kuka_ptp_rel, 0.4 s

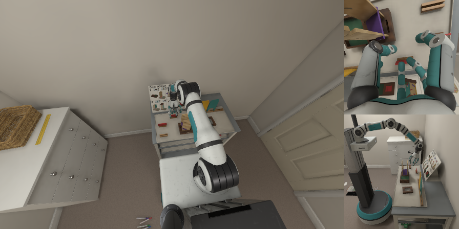R joints -5 73 60 0 66 -21, 648 57 159, -33 -2 -94, 85 44 -30, 32, tips 0 -30 146, 57 -18 147, 12 17 147, -12 17 147, -57 -18 147. Torso joints 914. Base. Camera 16 177 1050, 57 -9 -82, -15 -99 0

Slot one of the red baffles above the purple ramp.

PTP_REL {A1 8.06, A2 2.63, A3 0.93, A4 21.00, A5 -12.54, A6 -3.84}
GRIP(32.3)
